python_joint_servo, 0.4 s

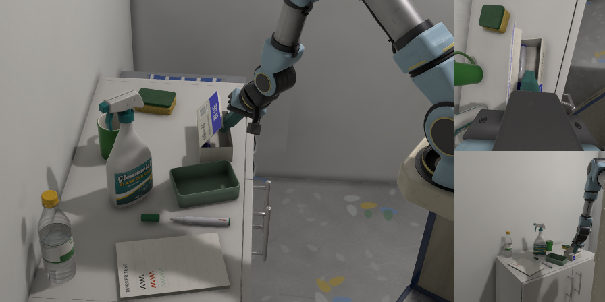R joints 99 47 3 123 3 -24 44, 97 -689 56, -6 -56 -82, -59 69 -43, 0. Torso joints 734. Camera 1284 134 1109, -65 -45 -61, -58 81 3
arm.servo_j([1.727, 0.817, 0.049, 2.139, 0.051, -0.417, 0.771])
arm.gripper.move(0.000)
torso.move(0.734)

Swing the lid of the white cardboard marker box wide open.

arm.servo_j([1.687, 0.827, 0.023, 2.117, 0.083, -0.385, 0.759])
arm.gripper.move(0.013)
